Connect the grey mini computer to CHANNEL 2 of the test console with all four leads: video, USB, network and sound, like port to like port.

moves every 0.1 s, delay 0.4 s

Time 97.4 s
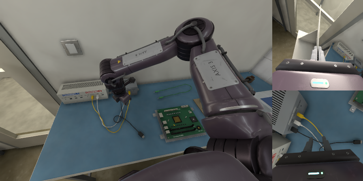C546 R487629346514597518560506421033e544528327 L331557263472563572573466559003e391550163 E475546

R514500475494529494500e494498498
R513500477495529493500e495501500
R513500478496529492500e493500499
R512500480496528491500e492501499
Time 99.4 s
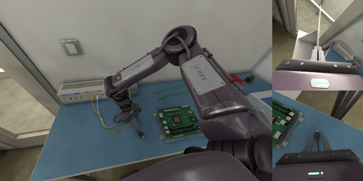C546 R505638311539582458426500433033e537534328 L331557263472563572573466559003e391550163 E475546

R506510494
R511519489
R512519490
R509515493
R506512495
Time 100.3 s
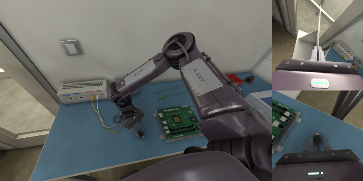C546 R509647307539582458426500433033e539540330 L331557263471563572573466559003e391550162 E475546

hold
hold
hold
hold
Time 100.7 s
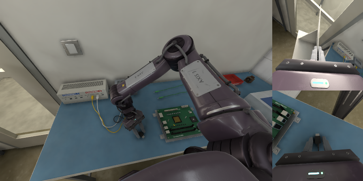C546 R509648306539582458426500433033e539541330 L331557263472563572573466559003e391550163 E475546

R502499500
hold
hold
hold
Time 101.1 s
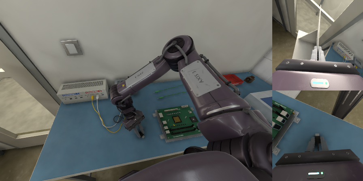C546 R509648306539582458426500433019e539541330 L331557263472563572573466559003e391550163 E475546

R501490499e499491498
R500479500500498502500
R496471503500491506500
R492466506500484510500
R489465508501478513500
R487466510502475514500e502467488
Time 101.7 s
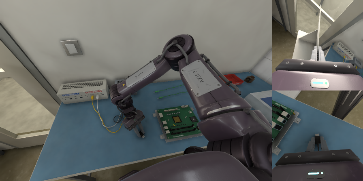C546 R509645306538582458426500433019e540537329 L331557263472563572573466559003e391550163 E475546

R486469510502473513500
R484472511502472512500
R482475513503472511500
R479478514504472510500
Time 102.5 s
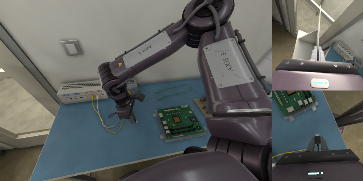C546 R497619316528595486489489401019e543514320 L331558264471563572573466559003e391550163 E475546

R468499521507470504500
R468502522507470503500
R469504522508471502500e475499489
R470507521509471501500e475500489
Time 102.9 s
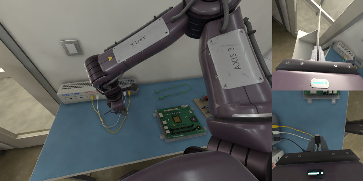C546 R484614324520598504534497406019e535508315 L331557264471563572573466559003e391550163 E475546

R472510521509471500500e477508495
R475513522510471499500e481515502
R477517522511472497500e482521506
R478519522511472496500e483525508
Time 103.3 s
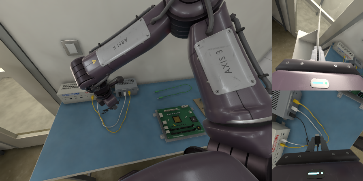C546 R470615334512597522572507431019e524507310 L331557264472563572573466559003e391550163 E475546

R479521521512473495500e485529510
R479522521513474494500e486533511
R481522521512476494500e488533510
R485521521511479494500e491530508
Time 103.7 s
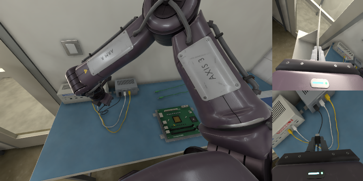C546 R458622344502592539595511469019e517515312 L331557264471563572573466559003e391550163 E475546

R491517518507488496500e495528508
R496513515503496499500e501524509
R499508511e503519508
R501505507e502513505
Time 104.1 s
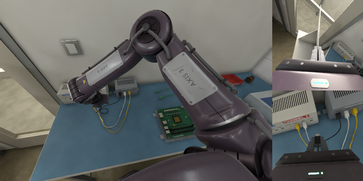C546 R449631354493584554600503508019e512528316 L331557264472563572573466559003e391550163 E475546

R502502503
hold
hold
hold
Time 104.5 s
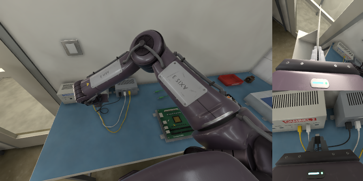C546 R446637360491582557599500516019e513536320 L331557263472563572573466559003e391550162 E475546

hold
R501499504
R500499509e501509503
R499500511501500501500e502511504
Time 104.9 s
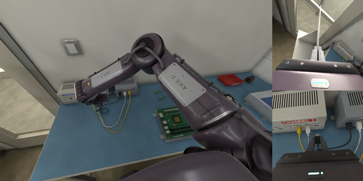C546 R446637360491582557599500516019e513536320 L331557263472563572573466559003e391550163 E475546

R500500511e502509503
R499499510501499501500
R499499509
R500499509
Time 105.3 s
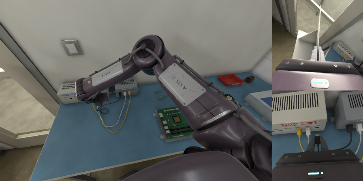C546 R446637364491582557599500516019e514539321 L331557264472563572573466559003e391550163 E475546

R500499508e499507501
R500499508e500510502
R500499509e500510502
R499500512
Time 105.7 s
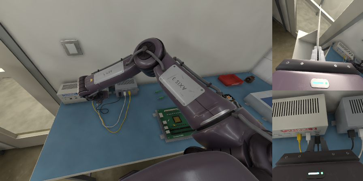C546 R445637368490581558599500516019e515540322 L331557263472563572573466559003e391550163 E475546

R499500514
R499500512502500501500
hold
R501500504
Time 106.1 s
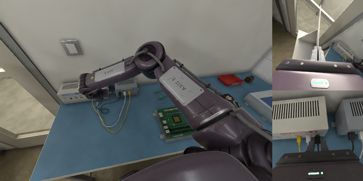C546 R444637371491582556599500516019e515543323 L331557264471563572573466559003e390550164 E475546

R501500501
R502499498
R502499497
R502499497
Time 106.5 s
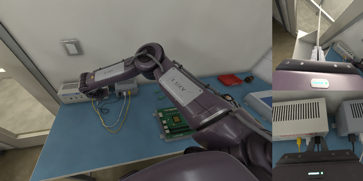C546 R444637372491582557599500516019e515544324 L331557264471563572573466559003e390550164 E475546

hold
hold
hold
R502499497500500500510
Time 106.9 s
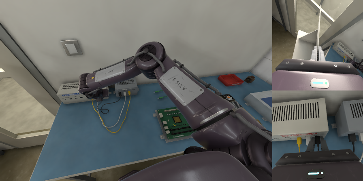C546 R445637370490581558599500516019e516543322 L331557263472563572573466559003e391550162 E475546

R502499497500500500507
hold
hold
R502498499
R503492495
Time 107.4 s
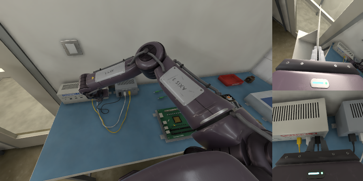C546 R445637370490581558599500516021e516543322 L331557263472563572573466559003e391550162 E475546

R505484490499499500500
R515478488498495499500
R527475489497490498500
R539477496495483498500
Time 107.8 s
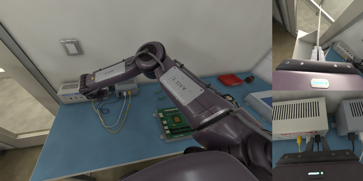C546 R445636369490581558599500516026e516542323 L331557263471563572573466559003e391550162 E475546

R546482502494478498500
R550487505494476499500
R551491507495476499500e576501503
R551494510496477500500e575516499
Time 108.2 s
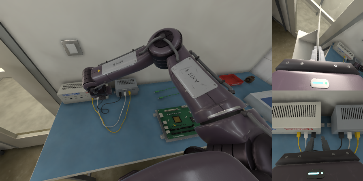C546 R455626365484584552595499531026e533532327 L331558263472563572573466559003e391550163 E475546

R551497512497479501500e569518492
R551498513498479502500e562519486
R550498513498479502500e552517483
R551500513499478502500
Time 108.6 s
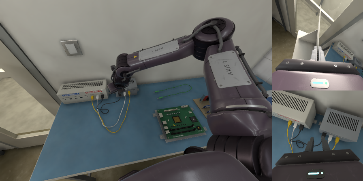C546 R476622368469587537578501562026e566532327 L331557263471563572573466559003e391550162 E475546

R551500514500477503500
R551500514500478504500e526514485
R551500515500479505500e520515488
R551503515501478505500e510514494
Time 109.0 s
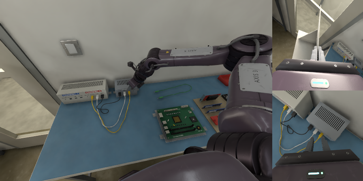C546 R498621374457587523554505584026e589538319 L330557263471563572573466559003e390550163 E475546

R549506516501478506500e501506501
R548509517501478507500e488498509
R547511518502477508500e479498517
R546513519503478509500e468504522
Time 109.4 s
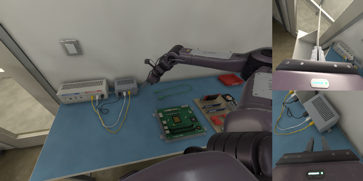C546 R520622380446584507523507597026e599545313 L330557263472563572573466559003e390550163 E475546

R544516519503480510500e462513525
R533520515503484509500e464525522
R521524509502488506500
R510522502501494503500
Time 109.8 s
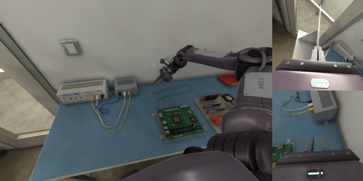C546 R541627387436576489489505599026e591545319 L330557263471563572573466559003e390550163 E475546

R501515498
R499506498
hold
hold
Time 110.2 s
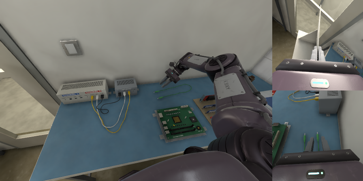C546 R551637392433570478470501595026e579556325 L330557263471563572573466559003e390550162 E475546

hold
hold
hold
hold
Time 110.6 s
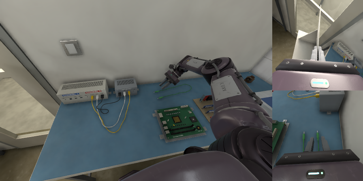C546 R551639392432571479470500596026e579558326 L330557263471563572573466559003e390550162 E475546

hold
hold
R500499498
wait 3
R492508496
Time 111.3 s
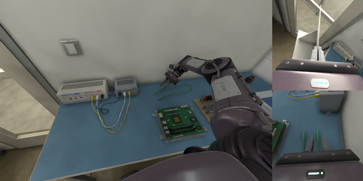C546 R550639392432571479471500596026e579557326 L330557263471563572573466559003e390550162 E475546

R485516493
R485516493
R490513495501501500500
R493510496
R496507497
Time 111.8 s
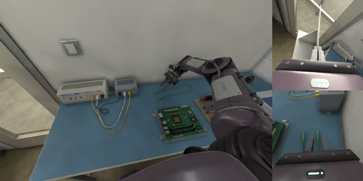C546 R548642391432571479471500596026e579559326 L330557263471563572573466559003e390550162 E475546

R498504498
hold
hold
R501499499500500500474
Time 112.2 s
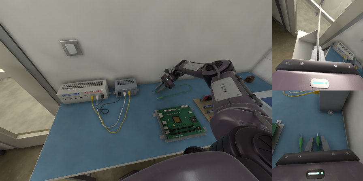C546 R543647389432571480471500596026e580560325 L330557263471563572573466559003e390550162 E475546

hold
hold
hold
hold
hold
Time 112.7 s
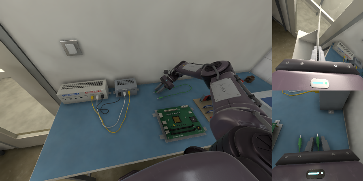C546 R543648389432571480471500596025e580561325 L330557263471563572573466559003e390550162 E475546

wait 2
R501489499
R501480497500501500500
R498477489499509497500
R495477480498518493500e546479474
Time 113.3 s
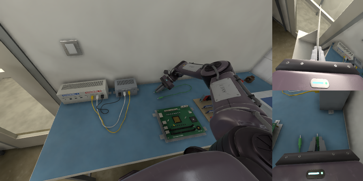C546 R543648389432571480471500596009e580561325 L330557263471563572573466559003e390550162 E475546

R493478472498523491500e556494463
R493481469499526490500
R491484472500528491500
R486486476500528494500
